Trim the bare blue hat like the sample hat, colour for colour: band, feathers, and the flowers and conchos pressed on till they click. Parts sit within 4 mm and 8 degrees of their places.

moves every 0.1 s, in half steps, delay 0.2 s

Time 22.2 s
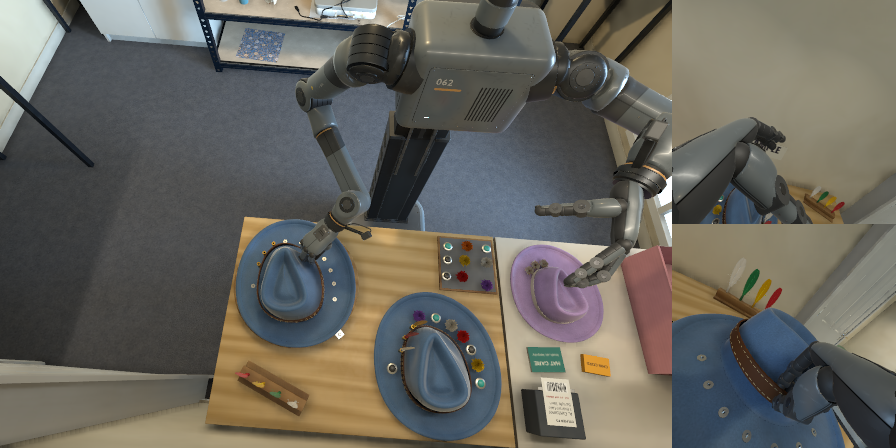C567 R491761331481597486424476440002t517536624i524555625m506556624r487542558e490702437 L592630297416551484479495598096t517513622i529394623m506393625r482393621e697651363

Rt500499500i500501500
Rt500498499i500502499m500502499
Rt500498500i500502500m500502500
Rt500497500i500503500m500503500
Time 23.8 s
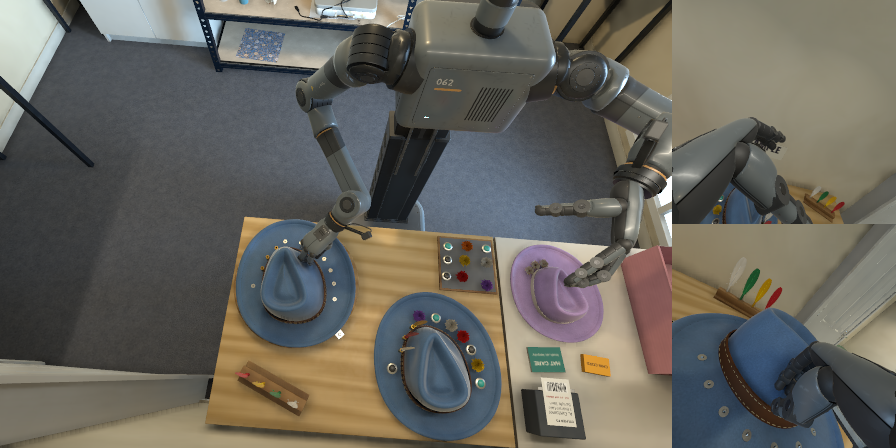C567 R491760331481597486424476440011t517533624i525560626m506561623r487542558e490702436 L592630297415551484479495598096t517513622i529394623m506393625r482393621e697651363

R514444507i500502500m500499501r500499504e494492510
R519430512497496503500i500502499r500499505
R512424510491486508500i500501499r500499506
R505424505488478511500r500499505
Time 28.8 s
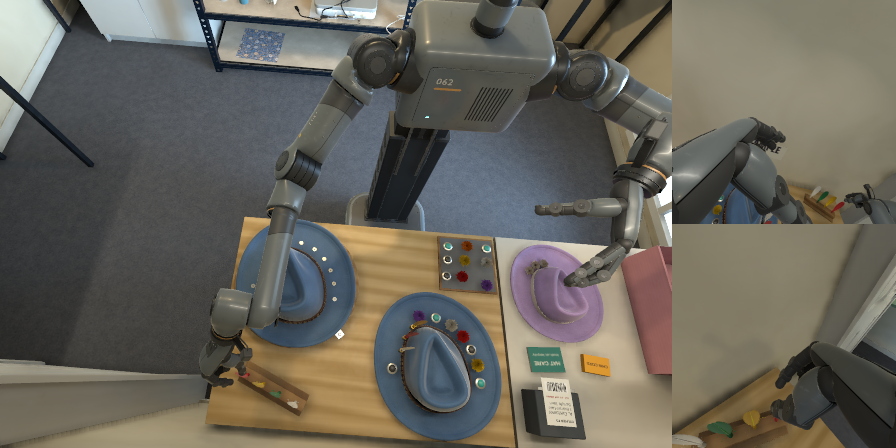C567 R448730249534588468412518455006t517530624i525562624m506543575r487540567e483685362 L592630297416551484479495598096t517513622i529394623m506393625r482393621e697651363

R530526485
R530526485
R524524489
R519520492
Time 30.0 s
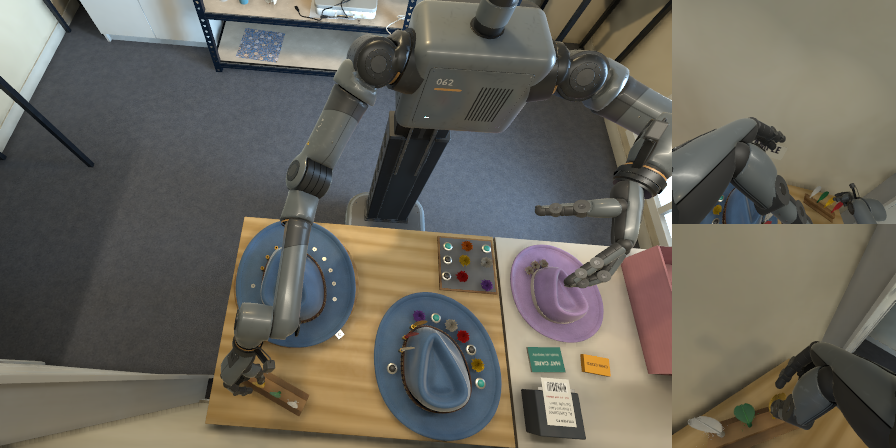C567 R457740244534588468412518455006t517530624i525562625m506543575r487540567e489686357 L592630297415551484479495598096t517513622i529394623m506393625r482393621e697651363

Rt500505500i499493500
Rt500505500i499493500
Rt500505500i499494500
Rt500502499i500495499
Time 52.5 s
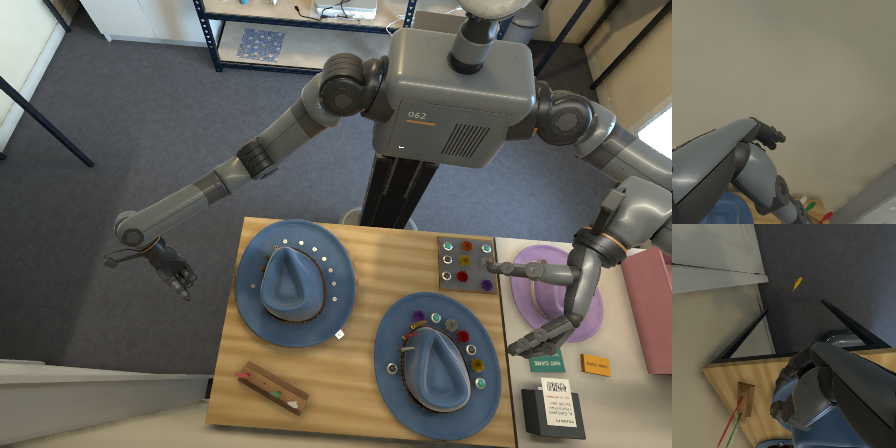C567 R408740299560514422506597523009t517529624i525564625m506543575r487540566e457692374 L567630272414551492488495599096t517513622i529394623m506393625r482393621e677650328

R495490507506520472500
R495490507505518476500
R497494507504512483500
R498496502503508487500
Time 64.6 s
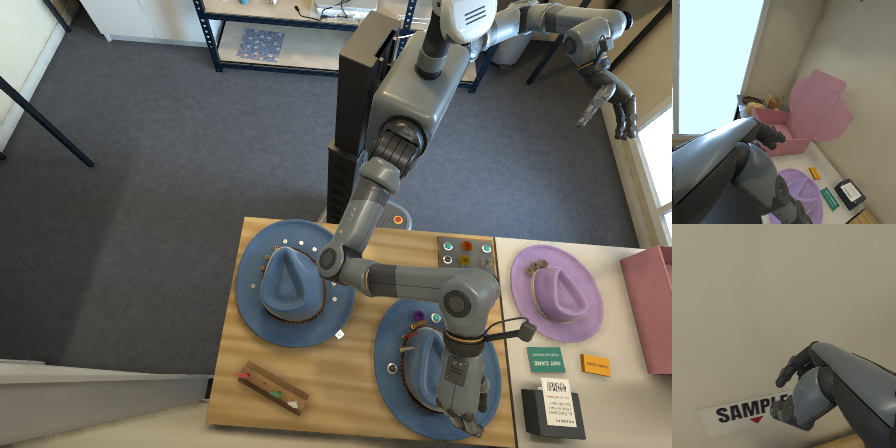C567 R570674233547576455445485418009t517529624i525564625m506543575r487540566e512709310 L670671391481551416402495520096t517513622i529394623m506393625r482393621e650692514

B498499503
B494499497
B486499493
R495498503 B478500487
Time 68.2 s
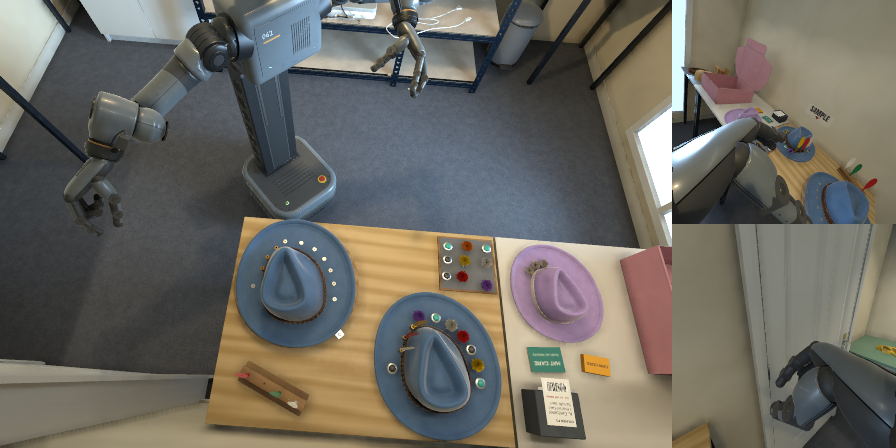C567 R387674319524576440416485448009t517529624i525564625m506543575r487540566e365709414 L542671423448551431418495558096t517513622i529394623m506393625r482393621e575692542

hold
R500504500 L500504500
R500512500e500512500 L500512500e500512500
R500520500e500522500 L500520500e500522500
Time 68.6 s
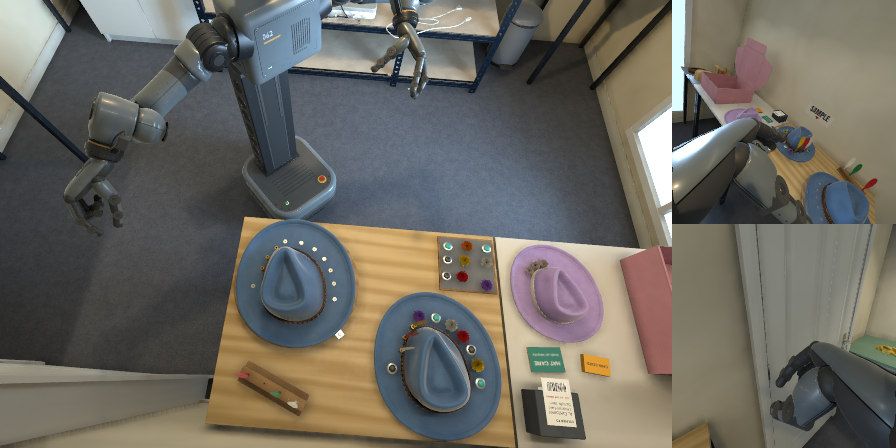C567 R386674319524576440416485448009t517529624i525564625m506543575r487540566e365709414 L542671423448551431418495558096t517513622i529394623m506393625r482393621e575692542

R500526500e500528498 L500526500e500528500
R500532500e500532498 L500532500e500534500
R500538500e500540500 L500538500e500540500
R500544500e500542502 L500544500e498542502
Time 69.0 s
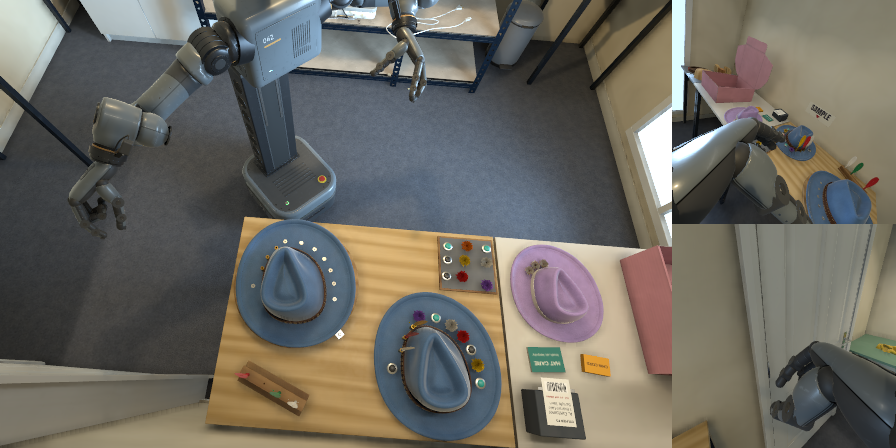C567 R387678319524576440416485448009t517529624i525564625m506543575r487540566e365713414 L542675423448551431418495558096t517513622i529394623m506393625r482393621e575696542

R500550500e499546506 L500550500e497544505
R500542500e500540502 L500542500e498538502
R500538502e500538500 L500538500e500536502
R500538502e500538500 L500538502e500538500
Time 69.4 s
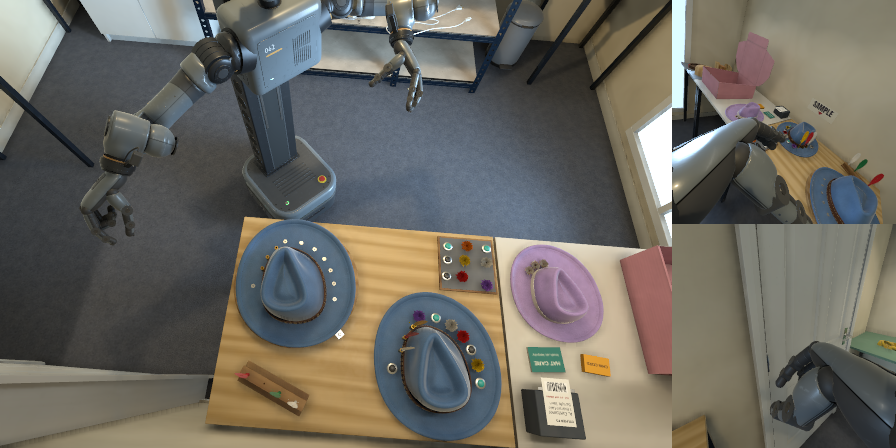C567 R387689319524576440416485448009t517529624i525564625m506543575r487540566e365725415 L542687423448551431418495558096t517513622i529394623m506393625r482393621e575707543

R500538500e500538500 L500538502e500540500
R500534500e500536498 L500536500e500536500
R500538500e500538498 L500538500e500538500
R500540500e500542500 L500540500e500542500
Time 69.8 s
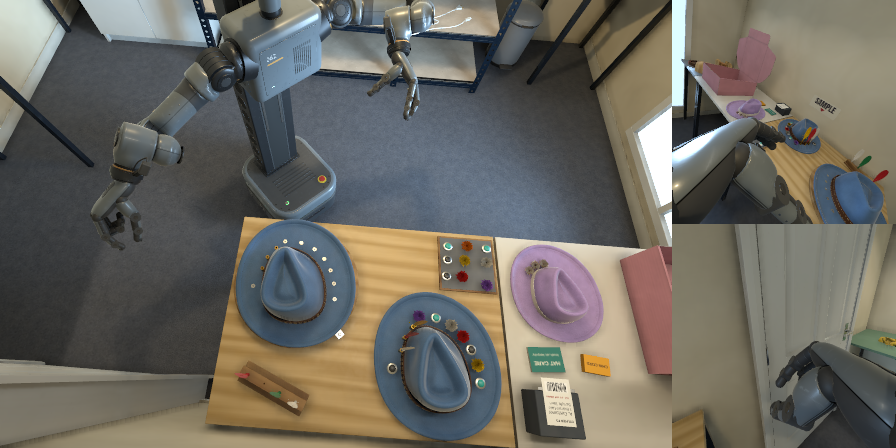C567 R387698319524576440416485448009t517529624i525564625m506543575r487540566e365733415 L543695423448551431418495558096t517513622i529394623m506393625r482393621e575715543

R500540500e500540500 L500540500e500540498
R500540500e500540500 L498540500e500540500
R500540500e500540500 L498540500e500540500
R500538500e500540500 L500538500e500540500
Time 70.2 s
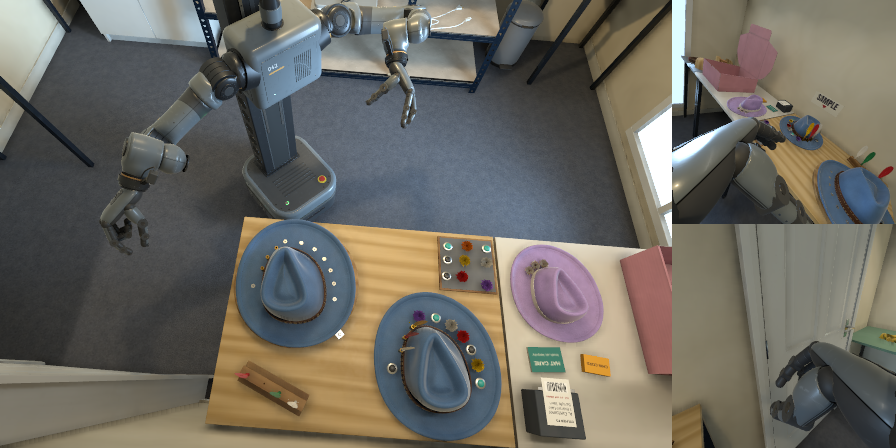C567 R387705319524576440416485448009t517529624i525564625m506543575r487540566e365740415 L543703423448551431418495558096t517513622i529394623m506393625r482393621e575722543

R500538500e500538500 L500538500e500538500
R500538500e500538500 L500538500e500538500
R500538502e500538500 L500538500e500538500
R500538502e500538500 L500538502e500538500
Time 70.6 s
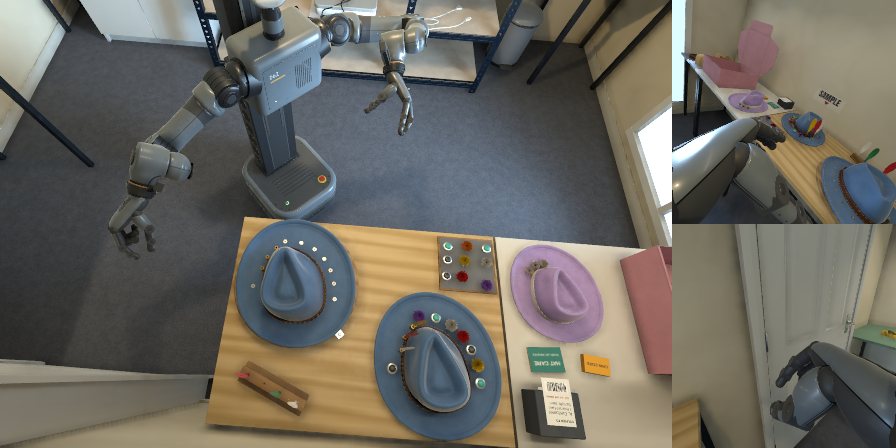C567 R387715319524576440416485448009t517529624i525564625m506543575r487540566e365751415 L542713423448551431418495558096t517513622i529394623m506393625r482393621e575733543

R500538500e500538498 L500538502e500538500
R500540500e500542498 L500540500e500542500
R500544500e500544500 L500544500e500544498
R500542500e500542500 L500542500e500544500
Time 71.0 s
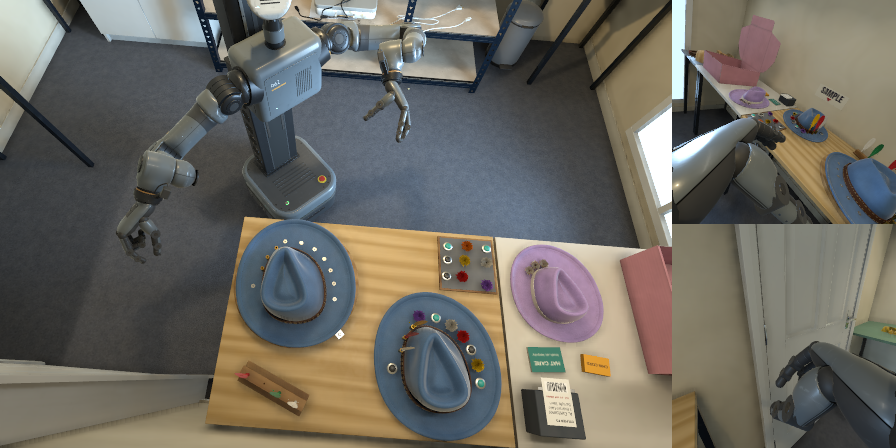C567 R387723319524576440416485448009t517529624i525564625m506543575r487540566e364757415 L542720423448551431418495558096t517513622i529394623m506393625r482393621e575739543

R500540500e500542500 L500542500e500542500
R500542500e500542500 L500542500e500542500
R500544500e500542500 L500542500e500542500
R500542500e500542500 L500542500e500542500
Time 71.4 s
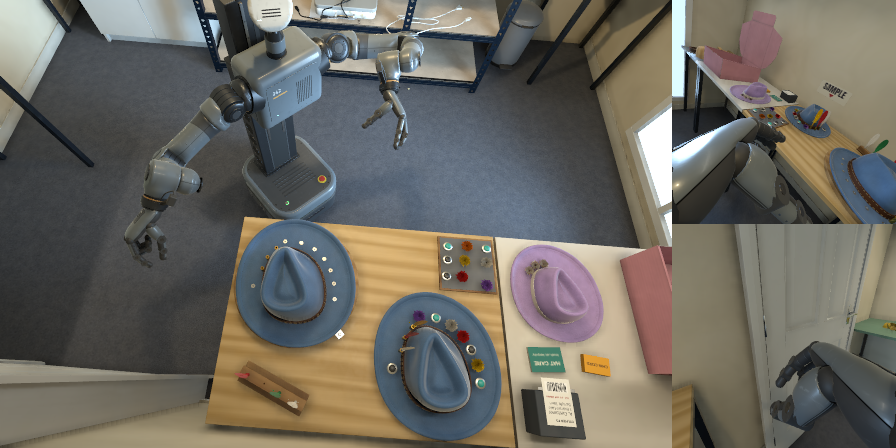C567 R387733319524576440416485448009t517529624i525564625m506543575r487540566e364769415 L542731423448551431418495558096t517513622i529394623m506393625r482393621e575751543

R500540500e500542500 L500540500e500542500
R500538500e500540500 L500540500e500540500
R500538500e500538500 L500538500e500538500
R500536500e500538500 L500536500e500538500
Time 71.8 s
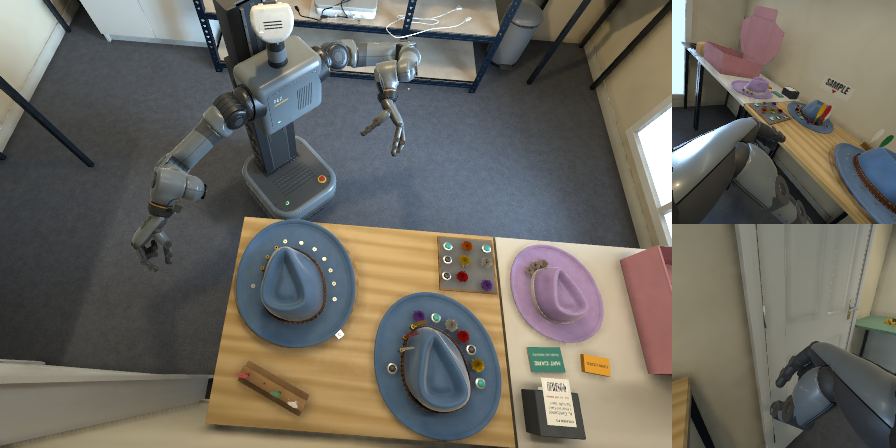C567 R387743319524576440416485448009t517529624i525564625m506543575r487540566e365778415 L542740423448551431418495558096t517513622i529394623m506393625r482393621e575760543

R500538502e500538500 L500538500e500538500
R500538502e500538500 L500538500e500538500
R500538500e500538500 L500538502e500538500
R500538500e500538500 L500538502e500538500
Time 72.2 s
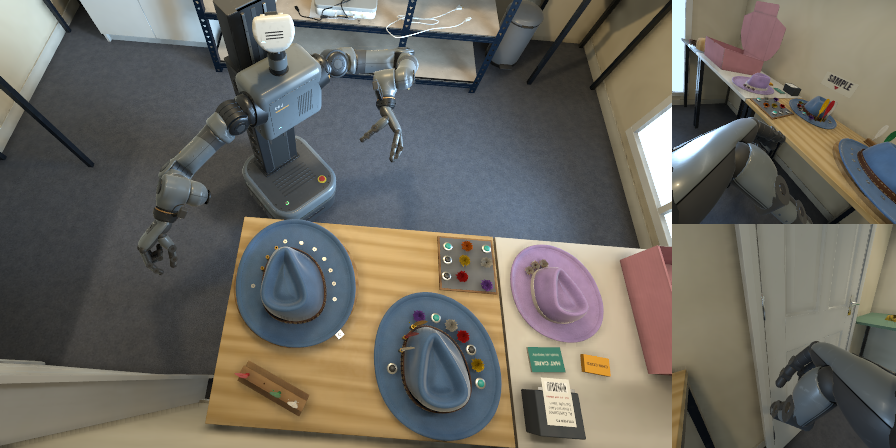C567 R387750319524576440416485448009t517529624i525564625m506543575r487540566e365784415 L542747423448551431418495558096t517513622i529394623m506393625r482393621e575767543

R500538500e500540500 L500538500e500538500
R500534500e500536498 L500536500e502538498
R500530500e501532494 L500530500e503536495
R500522500e501526496 L500520500e501528496
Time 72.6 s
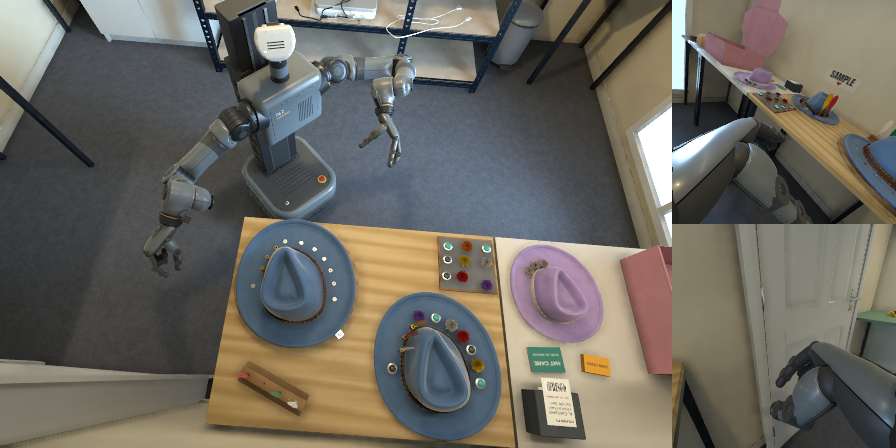C567 R387759319524576440416485448009t517529624i525564625m506543575r487540566e364795414 L542757423448551431418495558096t517513622i529394623m506393625r482393621e575777543

R500514500e500516498 L500514500e500516498
Le500508500
hold
hold
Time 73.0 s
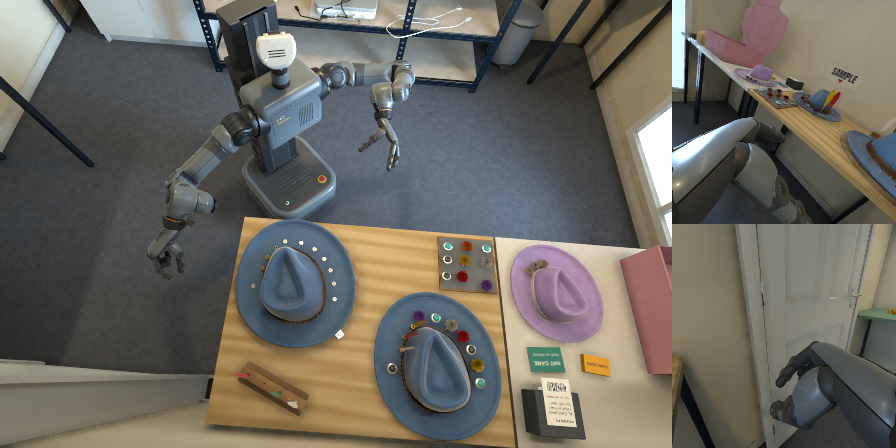C567 R387763319524576440416485448009t517529624i525564625m506543575r487540566e365799414 L542761423448551431418495558096t517513622i529394623m506393625r482393621e575781542

hold
R500502500 L500502500
hold
R500504500 L500504500
R500510500e500510500 L500508500e500508500
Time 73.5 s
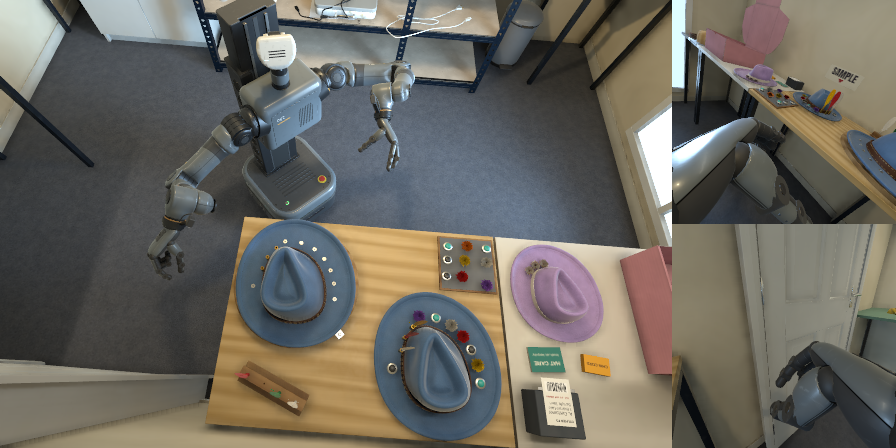C567 R387764319524576440416485448009t517529624i525564625m506543575r487540566e364799414 L542761423448551431418495558096t517513622i529394623m506393625r482393621e575782542

R500516500e500518500 L500516500e500516500
R500524500e500524500 L500524500e500524500
R500530500e500532500 L500532500e500532500
R500538500e500540500 L500538500e500540500
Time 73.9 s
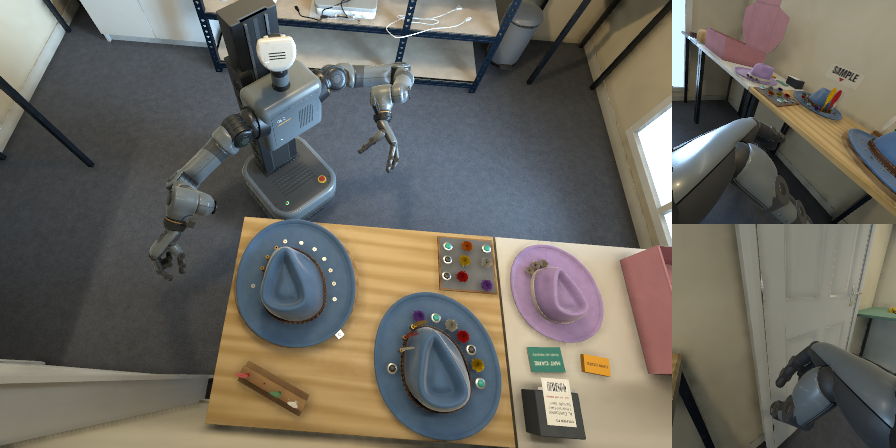C567 R387766319524576440416485448009t517529624i525564625m506543575r487540566e365801414 L542764423448551431418495558096t517513622i529394623m506393625r482393621e575783542

R500546500e500544502 L500546500e498542502
R500550500e501546504 L500550500e499542504
R500546500e500544502 L500546500e499542504
R500540500e500540500 L500540500e500540500
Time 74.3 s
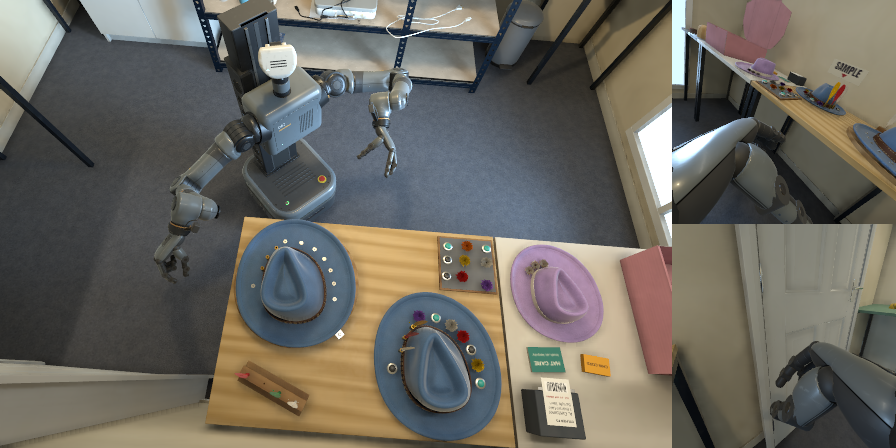C567 R387777319524576440416485448009t517529624i525564625m506543575r487540566e365812414 L542775423448551431418495558096t517513622i529394623m506393625r482393621e575794543

R500538500e500538500 L500538502e500540500
R500538502e500538500 L500538502e500538500
R500540502e500540500 L500540500e500540500
R500538500e500540500 L500540500e500540498
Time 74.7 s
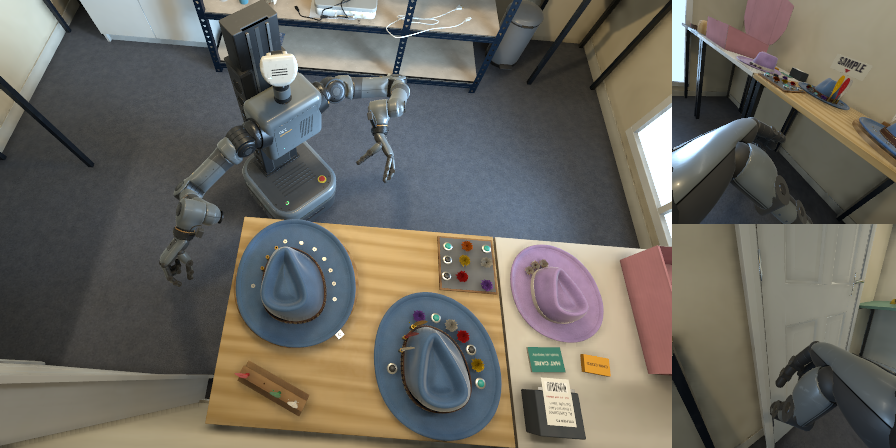C567 R387786319524576440416485448009t517529624i525564625m506543575r487540566e365821415 L542783423448551431418495558096t517513622i529394623m506393625r482393621e575803543

R500536500e500538498 L500538500e500538498
R500542500e500542500 L498542500e500540500
R500544500e500544500 L500542500e500542500
R500544500e500542500 L500542500e500544500
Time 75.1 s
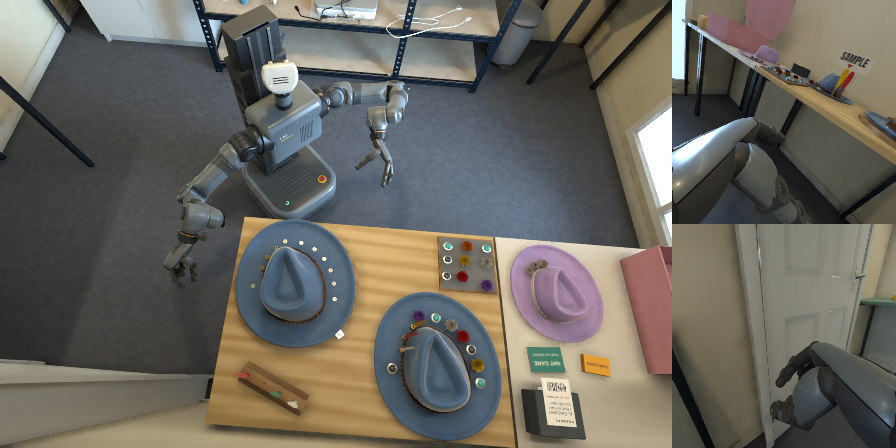C567 R387794320524576440416485448009t517529624i525564625m506543575r487540566e365827415 L542791423448551431418495558096t517513622i529394623m506393625r482393621e575809543

R500540500e500540500 L500540500e500542500
R500538500e500538500 L500538500e500538500
R500538500e500538500 L500538500e500538500
R500538500e500538500 L500538500e500538500
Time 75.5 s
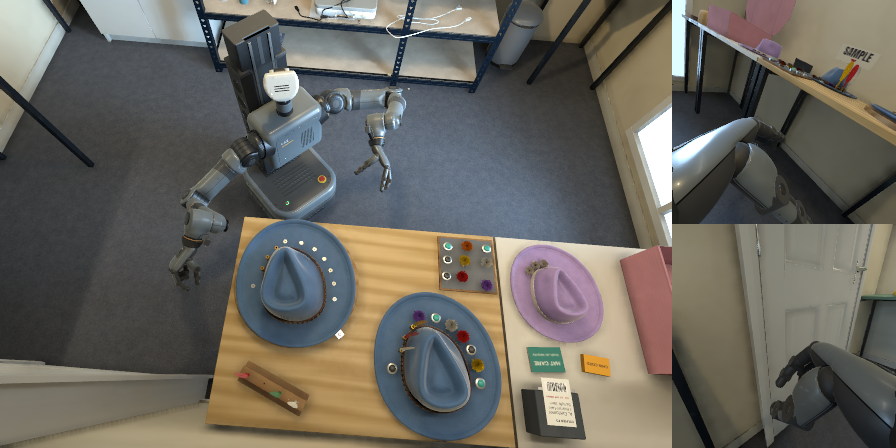C567 R387804319524576440416485448009t517529624i525564625m506543575r487540566e365839415 L542802423448551431418495558096t517513622i529394623m506393625r482393621e575821543

R500536500e500538498 L500536500e500538500
R500538500e500540498 L500540500e500540500
R500544500e500544500 L500546500e500544502
R500546500e500546502 L500546500e500544500
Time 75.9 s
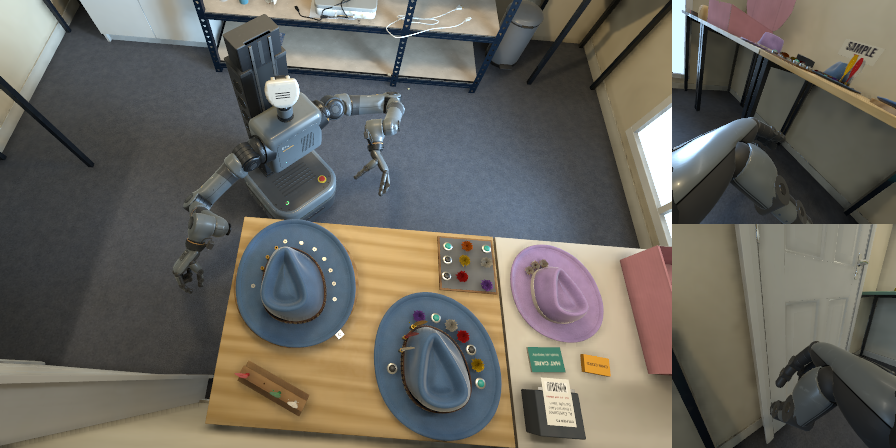C567 R387813319524576440416485448009t517529624i525564625m506543575r487540566e364847414 L542810423448551431418495558096t517513622i529394623m506393625r482393621e575830543

R500544500e500544500 L500542500e500542500
R500542500e500542500 L500542500e500544500
R500540500e500540500 L500540502e500542500
R500538500e500540500 L500540502e500540500
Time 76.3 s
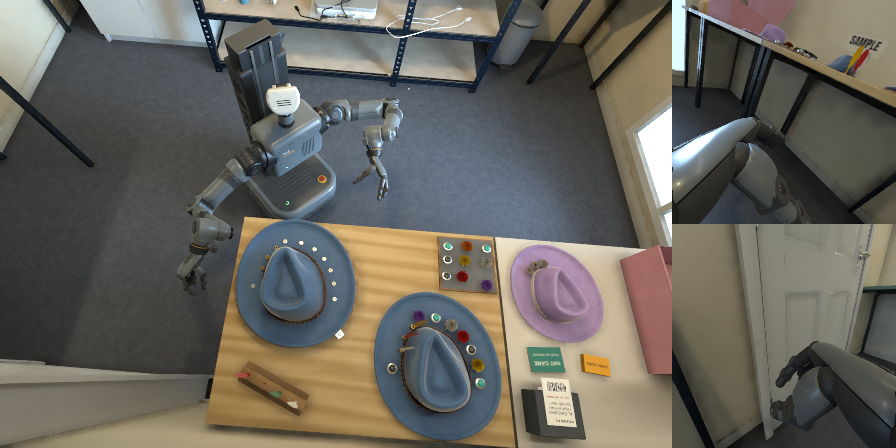C567 R387823319524576440416485448009t517529624i525564625m506543575r487540566e365857415 L542820423448551431418495558096t517513622i529394623m506393625r482393621e575839543

R500538502e500540500 L500538500e500540500
R500540500e500540500 L500540500e500540498
R500540500e500540500 L500540500e500540500
R500540500e500540500 L500540500e500540500
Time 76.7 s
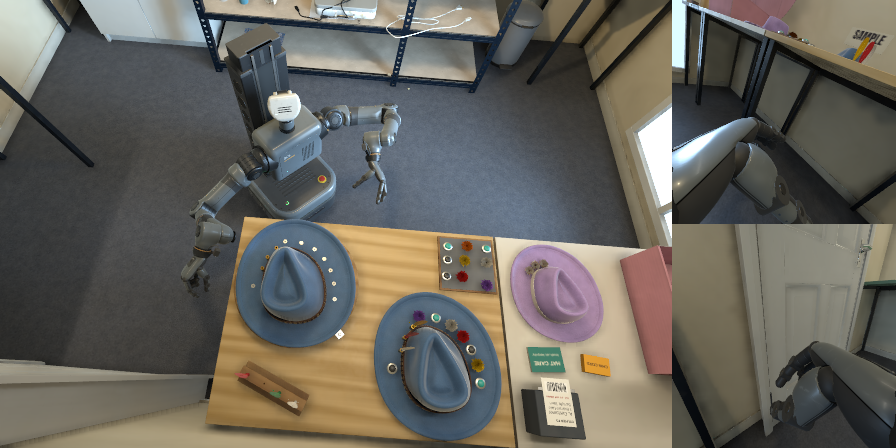C567 R387831319524576440416485448009t517529624i525564625m506543575r487540566e365866415 L542829423448551431418495558096t517513622i529394623m506393625r482393621e575848543

R500534500e500536498 L500534500e502536498
R500528500e501532494 L500528500e503536493
R500518500e501522496 L500520500e503526495
R500510500 L500510500e500510498
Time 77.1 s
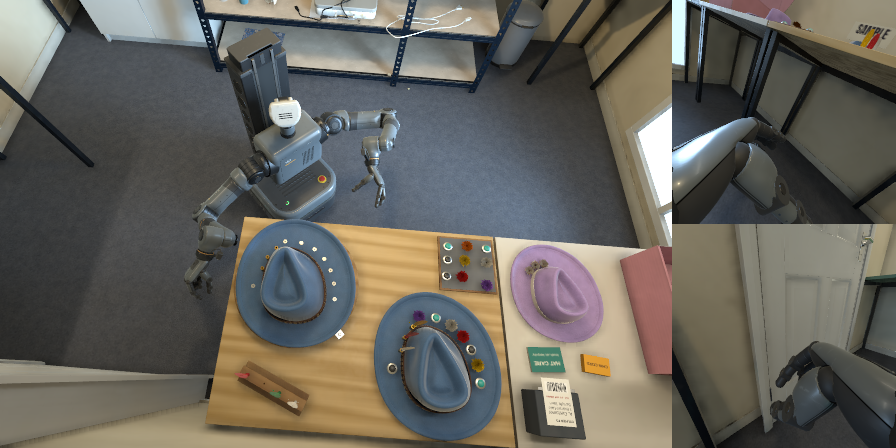C567 R387839319524576440416485448009t517529624i525564625m506543575r487540566e365874414 L542837423448551431418495558096t517513622i529394623m506393625r482393621e575857542

Le500504500
hold
hold
hold
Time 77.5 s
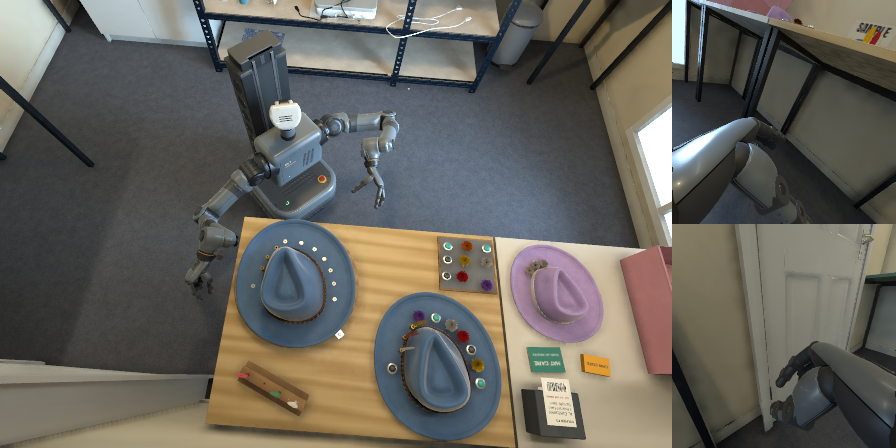C567 R387840319524576440416485448009t517529624i525564625m506543575r487540566e365875414 L542838423448551431418495558096t517513622i529394623m506393625r482393621e575858542

L500502500
R498510500t500496500i500503500
R498534500502500500500t500491500i501509500
R495560497506500499500t500491500i501509500
R495584495507500496500
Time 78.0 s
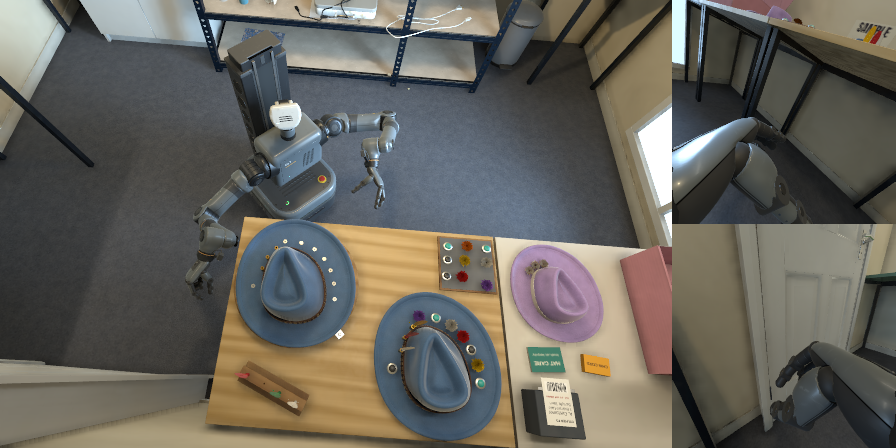C567 R387841319524576440416485448010t517528624i525565625m506543575r487540566e365876414 L542838423448551431418495558096t517513622i529394623m506393625r482393621e575858542

R493600497507500496500e496546540
R493608497508500498500e495542544
R493606495508500498500t500499500e501540541
R495606495507500496500e504538538
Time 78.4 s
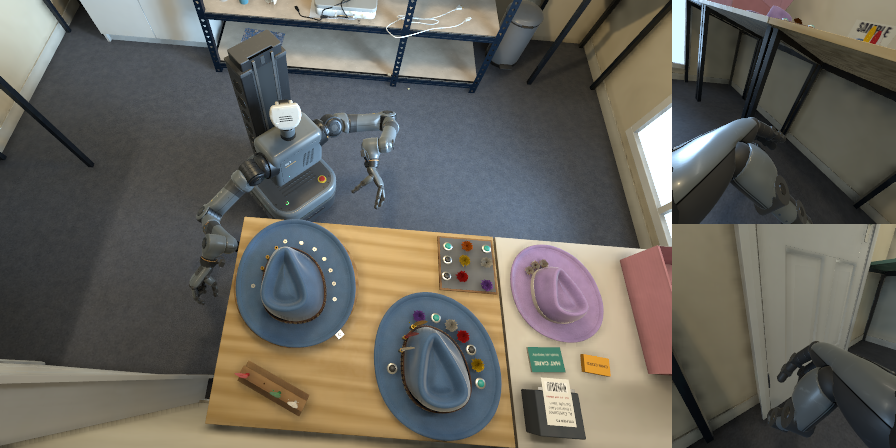C567 R385861319525579444416490447023t517519624i526574625m506543575r487540566e364887423 L542838423448551431418495558096t517513622i529394623m506393625r482393621e575858542

R493608495507500496500e504534538
R493608495507500496500e505530534
R493606497510500498500e507528531
R493606497510500498500e508526527
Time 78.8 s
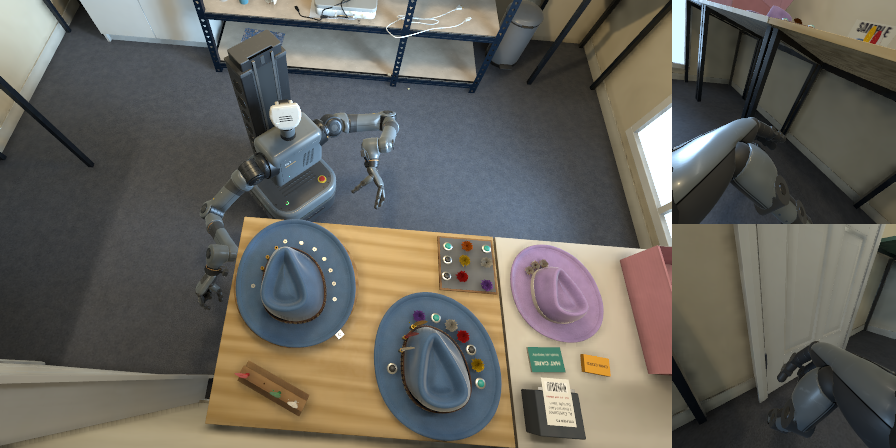C567 R384885318527582449415495447023t517519624i526574625m506543575r487540566e365894431 L542838423448551431418495558096t517513622i529394623m506393625r482393621e575858542

R493606495507500496500e509524525
R493606495507500496500e511522522
R493606495508500498500e512520516
R493606495508500498500e513520514
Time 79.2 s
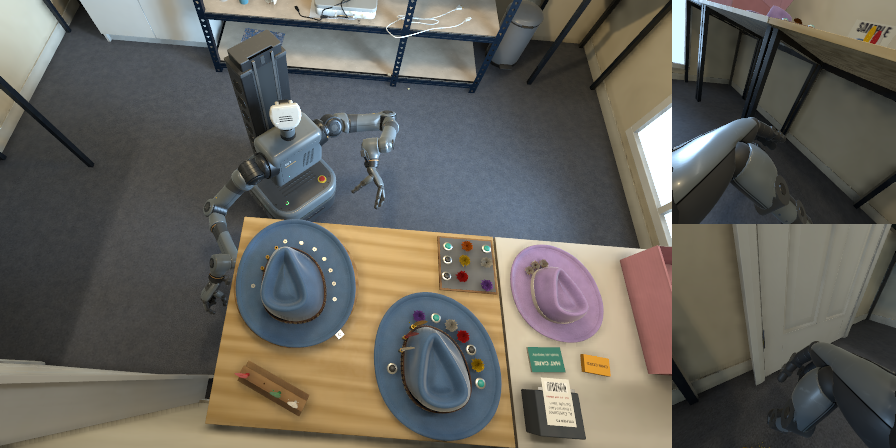C567 R382909317529584454415500447023t517519624i526574625m506543575r487540566e367900436 L542838423448551431418495558096t517513622i529394623m506393625r482393621e575858542

R493606497507500496500e516518509
R493606497507500496500e517516504
R493606495508500498500
R495602495506500499500
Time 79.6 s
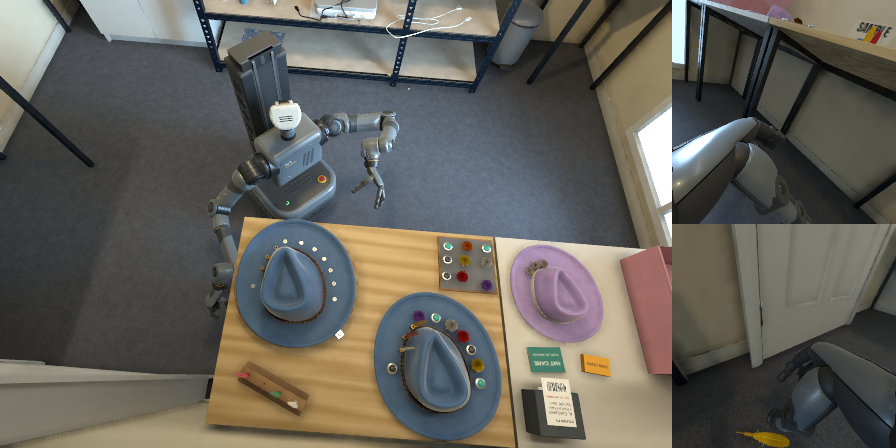C567 R381930317530586459416504447023t517519624i526574625m506543575r487540566e370903438 L542838423448551431418495558096t517513622i529394623m506393625r482393621e575858542

R497596495504500499500
R501588494504500499500
R503582495e524512487
R503578495e524512487
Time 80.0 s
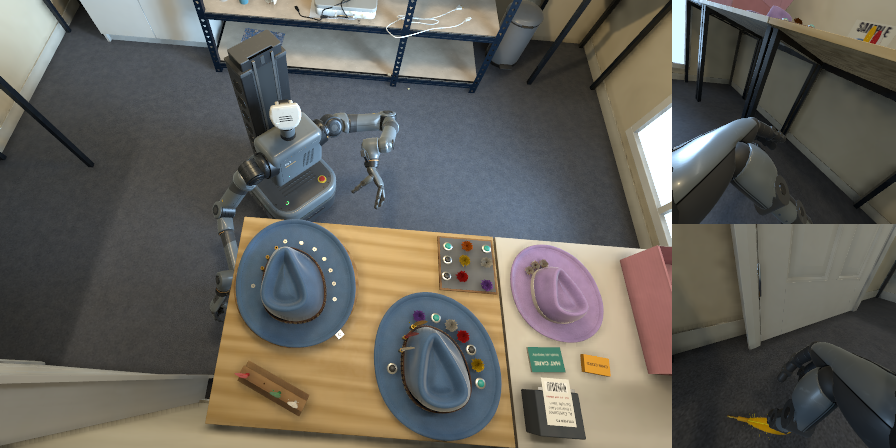C567 R380952316531588464416508447023t517519624i526574625m506543575r487540566e375907437 L542838423448551431418495558096t517513622i529394623m506393625r482393621e575858542

R503572495e528512486
R505558495e526510486
R503540495
R502518498
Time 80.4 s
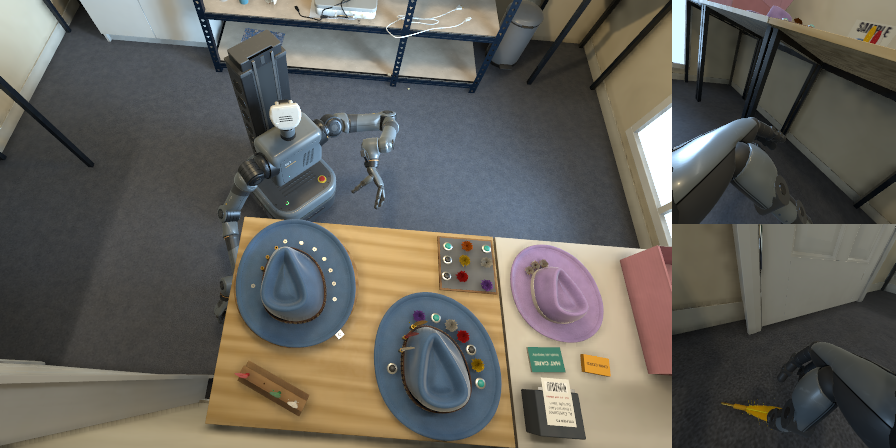C567 R381972315532588465416509447023t517519624i526574625m506543575r487540566e382910433 L542838423448551431418495558096t517513622i529394623m506393625r482393621e575858542

hold
hold
hold
R505516495
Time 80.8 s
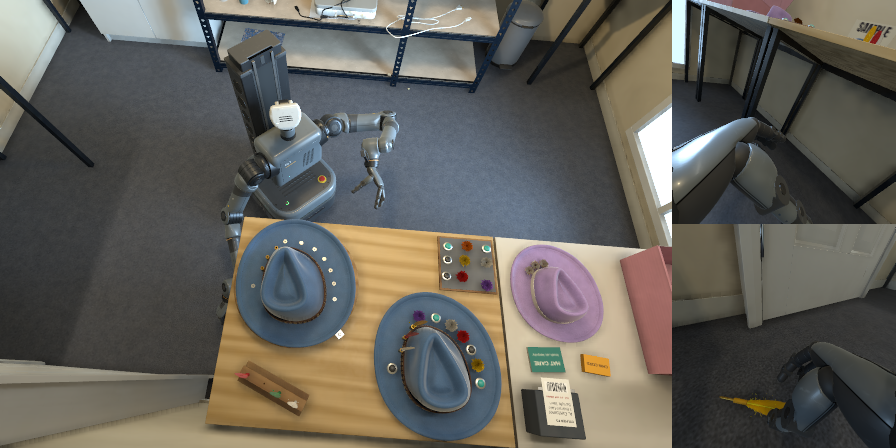C567 R381975314532588465416509447023t517519624i526574625m506543575r487540566e383910432 L542838423448551431418495558096t517513622i529394623m506393625r482393621e575858542

R510534488500502498500
R512538487
R510530490
R507524492
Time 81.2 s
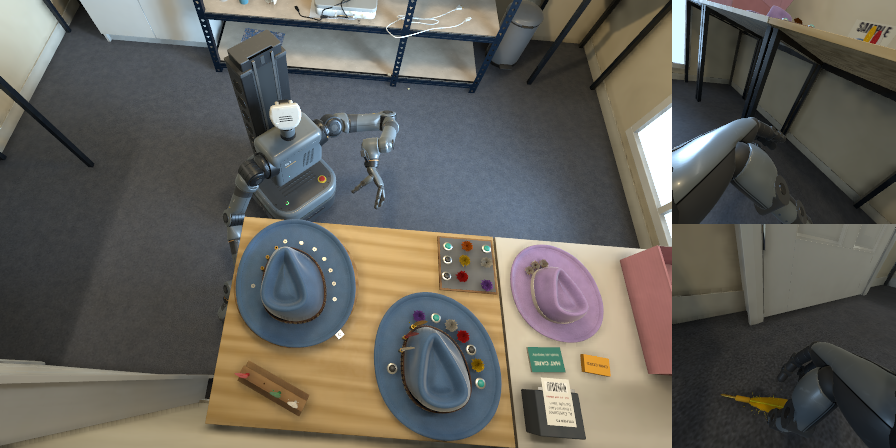C567 R383981312532588464415510447023t517519624i526574625m506543575r487540566e388911429 L542838423448551431418495558096t517513622i529394623m506393625r482393621e575858542

R505520495
R503512495
hold
hold
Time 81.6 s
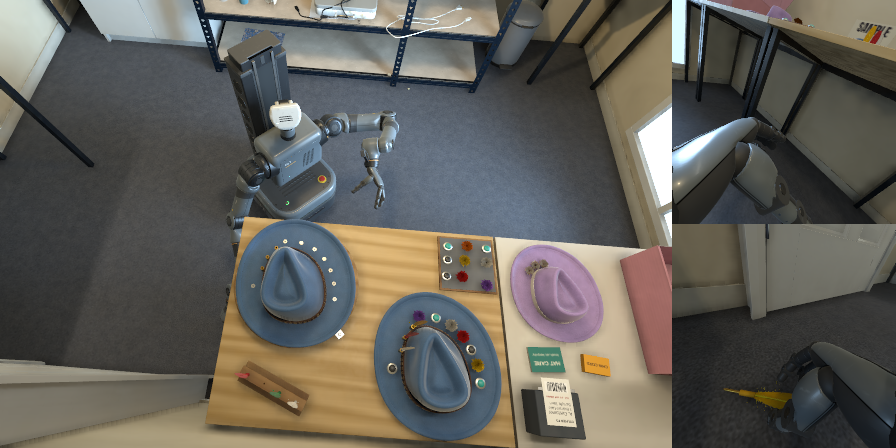C567 R384985311532588464415510447023t517519624i526574625m506543575r487540566e391911426 L542838423448551431418495558096t517513622i529394623m506393625r482393621e575858542

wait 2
R500502500
R500504500
R500504500
R500504500
